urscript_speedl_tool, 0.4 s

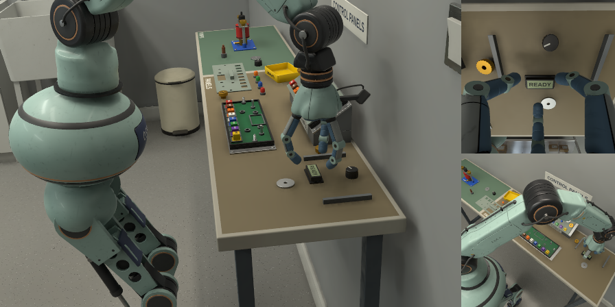R 135 497 1003, 0 100 0, -43 0 -90, 60, tips 0 -39 146, 33 19 146, -33 19 146. Base. Camera 542, -3 43 90, 100 7 0

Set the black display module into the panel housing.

speedl(in_tool([0.004, 0.006, 0.055, 0.00, 0.00, 0.00]), a=5)
rq_move(169)
set_thumb([0.000, 0.016, 0.000])
set_index([-0.016, -0.008, 0.000])
set_middle([0.014, -0.007, 0.001])
set_base([0.000, 0.000, 0.000])
